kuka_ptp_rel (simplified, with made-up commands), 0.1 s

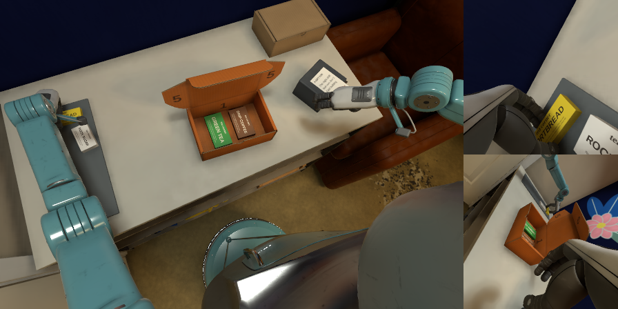R joints 28 74 -34 129 71 -43 -30, 432 -249 892, 35 -4 -94, 35 93 9, 35, tips 15 22 124, 21 72 126, 4 72 125. L joints 53 24 -5 45 13 -51 -15, 660 482 775, -1 29 -96, -100 -3 0, 35, tips 15 -19 124, 21 -69 126, 4 -69 125. Torso joints 272. Base. Camera 207 145 1454, 28 -17 -95, -30 -95 8

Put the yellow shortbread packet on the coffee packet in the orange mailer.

R: PTP_REL {A1 -0.10, A2 0.14, A3 0.03, A4 0.08, A5 0.01, A6 0.14, A7 0.03}
R: GRIP(34.7)
L: PTP_REL {A1 -0.50, A2 0.85, A3 0.28, A4 4.96, A5 0.22, A6 -4.42, A7 0.54}
L: GRIP(20.2)
